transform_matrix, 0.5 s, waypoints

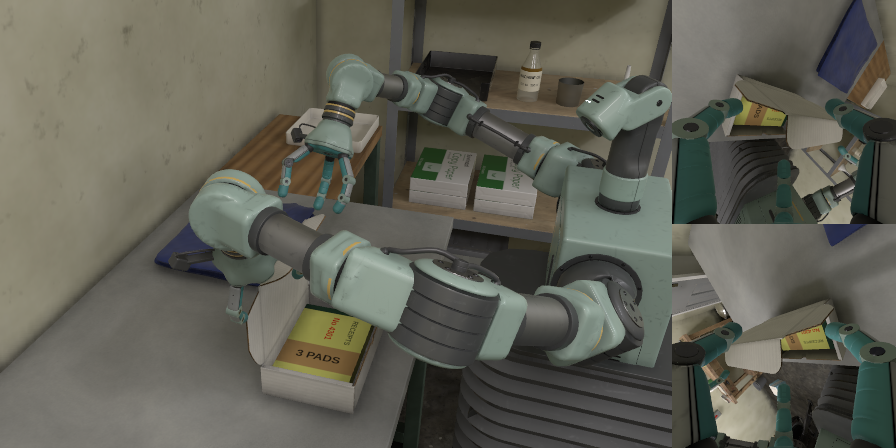R 540 11 1099, 11 56 -82, -79 -46 -41, 104, tips 0 -60 147, 52 30 147, -52 30 146. L 531 282 1100, 14 -55 -82, 82 -40 42, 103, tips 0 60 147, 52 -29 147, -52 -30 147. Base. Camera 170 1005 1657, 27 -82 -50, -95 -32 1
right matrix: 0.607 -0.787 0.105 0.540 -0.689 -0.456 0.563 0.011 -0.396 -0.414 -0.820 1.099; gripper: 0.104; thumb: 0.000 -0.060 0.147; index: 0.052 0.030 0.147; middle: -0.052 0.030 0.146
left matrix: 0.558 0.817 0.145 0.531 0.730 -0.400 -0.555 0.282 -0.396 0.415 -0.819 1.100; gripper: 0.103; thumb: 0.000 0.060 0.147; index: 0.052 -0.029 0.147; middle: -0.052 -0.030 0.147
base: 0.000 0.000 0.000

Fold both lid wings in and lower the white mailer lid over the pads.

right matrix: 0.798 -0.576 0.176 0.549 -0.596 -0.709 0.378 0.033 -0.093 -0.406 -0.909 1.067
left matrix: 0.755 0.623 0.203 0.542 0.649 -0.666 -0.367 0.261 -0.094 0.409 -0.908 1.068; gripper: 0.104; middle: -0.051 -0.030 0.147
